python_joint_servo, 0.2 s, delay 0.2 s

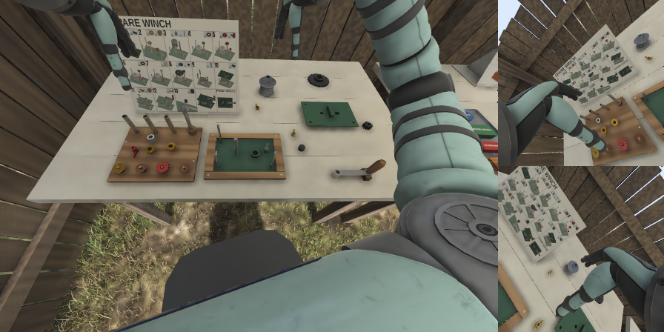R joints 72 57 -21 106 112 -137 97, 531 -238 305, 0 0 -100, 100 0 0, 81, tips 13 -10 103, 18 89 104, 3 90 105. L joints 114 60 -67 115 121 -113 117, 457 89 335, 0 0 -100, -100 0 0, 81, tips 13 10 103, 20 -89 104, 5 -90 105. Torso joints 241. Base. Camera 129 -22 499, 47 -17 -87, -28 -96 4
right.servo_j([1.264, 0.999, -0.362, 1.853, 1.962, -2.390, 1.685])
right.gripper.move(0.081)
right.move_thumb(0.013, -0.010, 0.103)
right.move_index(0.018, 0.089, 0.104)
right.move_middle(0.003, 0.090, 0.105)
left.servo_j([1.993, 1.056, -1.165, 2.009, 2.108, -1.972, 2.047])
left.gripper.move(0.081)
left.move_thumb(0.013, 0.010, 0.103)
left.move_index(0.020, -0.089, 0.104)
left.move_middle(0.005, -0.090, 0.105)
torso.move(0.241)
base.move(0.000, 0.000, 0.000)

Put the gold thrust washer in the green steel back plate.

right.servo_j([1.258, 0.998, -0.350, 1.853, 1.965, -2.386, 1.663])
left.servo_j([1.961, 1.070, -1.155, 2.031, 2.082, -1.952, 2.023])
left.gripper.move(0.067)
left.move_thumb(0.013, -0.001, 0.104)
left.move_index(0.020, -0.075, 0.105)
left.move_middle(0.005, -0.079, 0.105)
